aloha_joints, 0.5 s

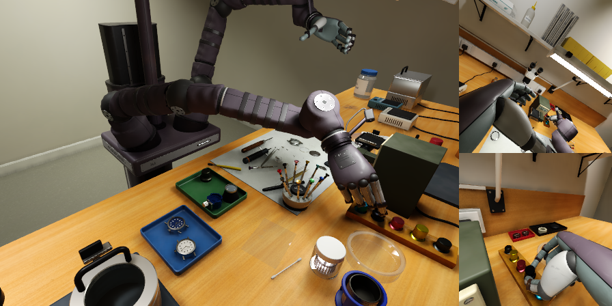R joints -14 70 20 41 -93 54 118, 923 -17 43, 54 22 -81, 58 -79 17, 7, tips 16 26 139, 15 57 140, 7 38 66, -9 37 57, -23 35 52. L joints -6 -8 -13 92 41 41 10, 581 268 314, 37 -87 -34, -92 -39 -2, 114, tips 15 24 137, 21 -109 141, 4 -109 141, -13 -110 136, -28 -111 118. Torso joints 398. Camera 975 -542 418, -59 62 -52, 70 71 4
[-0.097, -0.132, -0.223, 1.603, 0.724, 0.713, 0.168, 1.00, 0.015, 0.024, 0.137, 0.021, -0.109, 0.141, 0.004, -0.109, 0.141, -0.013, -0.110, 0.136, -0.028, -0.111, 0.118, -0.253, 1.222, 0.341, 0.712, -1.622, 0.948, 2.060, 0.06, 0.016, 0.026, 0.139, 0.015, 0.057, 0.140, 0.007, 0.038, 0.066, -0.009, 0.037, 0.057, -0.023, 0.035, 0.052, 0.398]

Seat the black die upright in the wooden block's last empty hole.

[-0.097, -0.132, -0.224, 1.603, 0.724, 0.713, 0.168, 1.00, 0.015, 0.024, 0.137, 0.021, -0.109, 0.141, 0.004, -0.109, 0.141, -0.013, -0.110, 0.136, -0.028, -0.111, 0.118, -0.247, 1.223, 0.343, 0.727, -1.616, 0.940, 2.079, 0.00, 0.016, 0.041, 0.135, 0.017, 0.043, 0.135, 0.007, 0.038, 0.066, -0.009, 0.037, 0.057, -0.023, 0.035, 0.052, 0.398]
